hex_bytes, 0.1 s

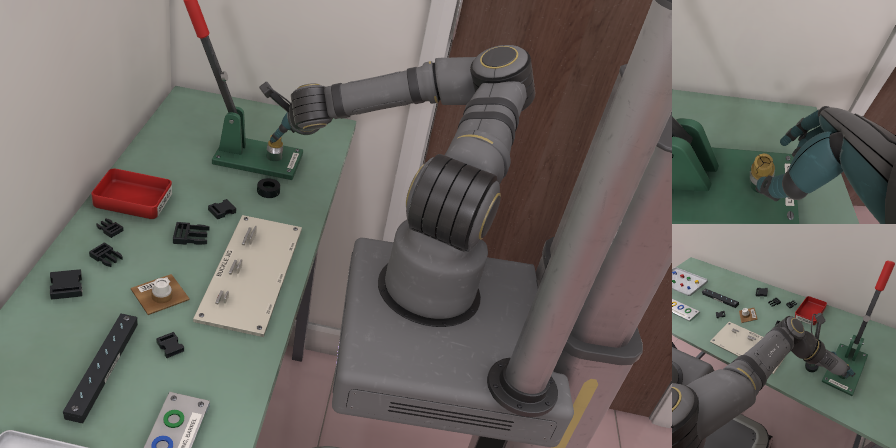R -14 747 1228, -49 82 30, 52 0 85, 30, tips 13 10 104, 13 69 105, 5 37 62. Base. Camera 827, 7 61 79, 99 -12 0

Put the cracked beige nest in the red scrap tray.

80C805847800800800B29800800800800800800800800800800800800
